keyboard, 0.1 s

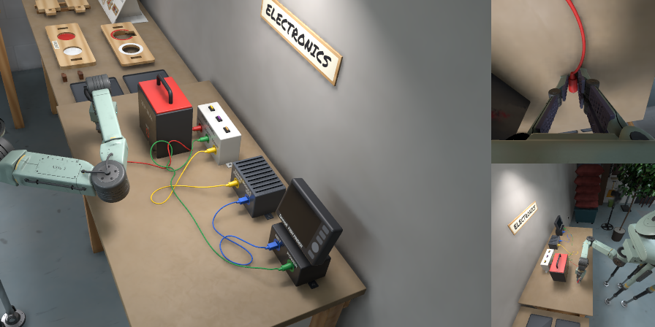R -383 1124 1394, -1 97 25, -100 0 -3, 17. Base. Camera 1146, 7 66 75, 100 -10 0

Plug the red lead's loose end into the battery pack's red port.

> x17
